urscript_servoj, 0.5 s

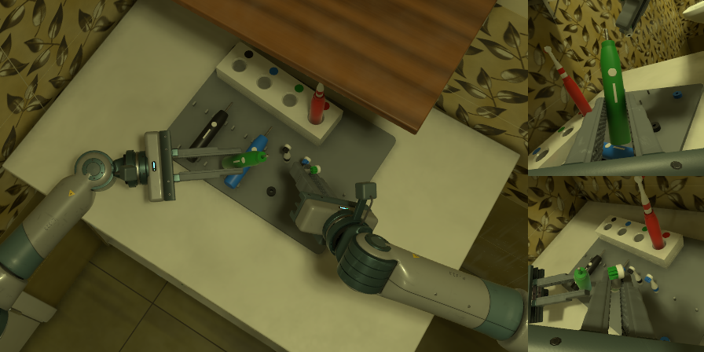R joints 67 58 -64 133 42 -67 -88, 641 -205 1014, 76 31 -57, -2 -87 -50, 12. L joints 50 22 -54 78 -54 44 -93, 693 -85 932, 10 -99 -8, -95 -7 -31, 26. Torso joints 664. Base. Camera 234 -137 2109, 34 0 -94, -1 -100 0
servoj([1.1721, 1.0128, -1.1243, 2.3251, 0.7365, -1.1628, -1.5401]) # right
rq_move(231) # right
servoj([0.8731, 0.3825, -0.9384, 1.3616, -0.9453, 0.7760, -1.6174]) # left
rq_move(204) # left
set_torso([0.664])
set_base([0.000, 0.000, 0.0000])

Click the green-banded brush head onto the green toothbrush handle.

servoj([1.1639, 0.9926, -1.1072, 2.3494, 0.6941, -1.2084, -1.4507]) # right
rq_move(254) # right
servoj([0.8724, 0.3825, -0.9376, 1.3619, -0.9445, 0.7760, -1.6182]) # left
rq_move(255) # left
set_base([0.000, 0.000, -0.0001])
